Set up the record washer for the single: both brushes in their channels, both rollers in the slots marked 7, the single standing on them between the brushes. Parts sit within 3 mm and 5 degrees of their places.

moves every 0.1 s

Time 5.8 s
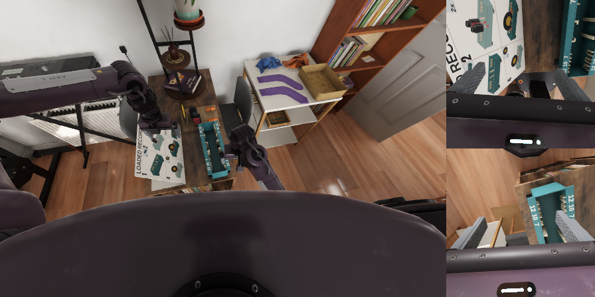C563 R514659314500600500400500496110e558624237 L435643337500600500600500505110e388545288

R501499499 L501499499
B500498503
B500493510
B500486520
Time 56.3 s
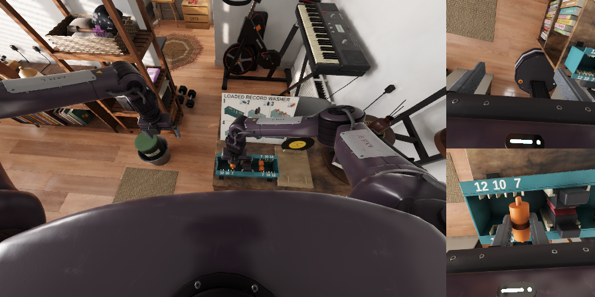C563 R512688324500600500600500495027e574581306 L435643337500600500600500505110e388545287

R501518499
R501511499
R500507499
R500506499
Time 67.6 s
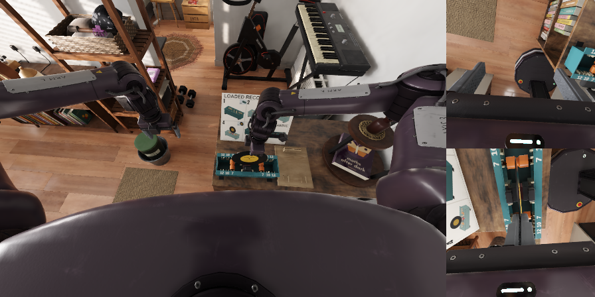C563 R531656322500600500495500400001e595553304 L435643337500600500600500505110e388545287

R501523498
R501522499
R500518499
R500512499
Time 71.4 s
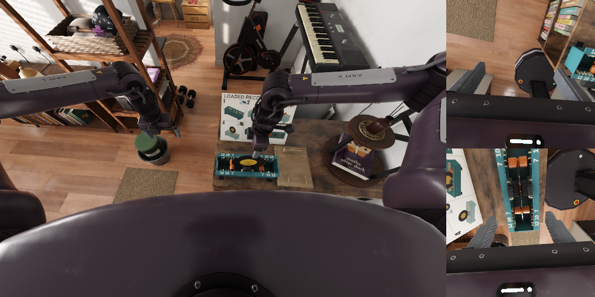C563 R532641323500600500495500400077e597545303 L435643337500600500600500505110e388545287

done
